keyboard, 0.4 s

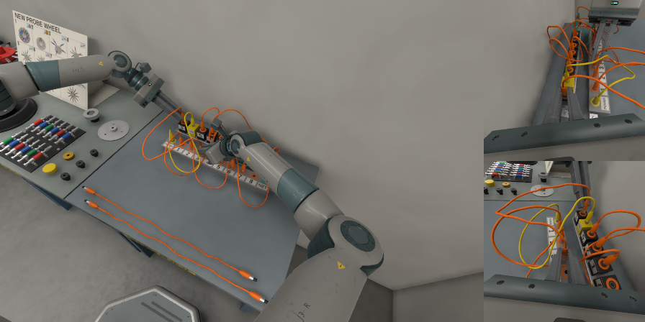R -95 621 521, -55 69 47, 65 -1 76, 13. L -196 588 663, 71 69 -12, -17 0 -98, 13. Base. Camera 682, 6 79 61, 100 -8 0

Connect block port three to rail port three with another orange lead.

R> r4 w1 x13 L> r4 w1 x13
